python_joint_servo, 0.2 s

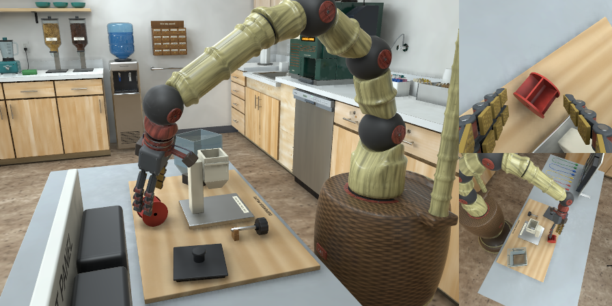R joints -14 21 28 71 -31 62 59, 704 34 101, 12 -44 -89, -51 -80 33, 80. Torso joints 99. Camera 744 945 496, -24 -92 -31, -97 26 -1
arm.servo_j([-0.237, 0.375, 0.496, 1.242, -0.542, 1.080, 1.024])
arm.gripper.move(0.080)
torso.move(0.099)

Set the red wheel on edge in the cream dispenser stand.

arm.servo_j([-0.194, 0.377, 0.470, 1.244, -0.437, 1.062, 0.776])
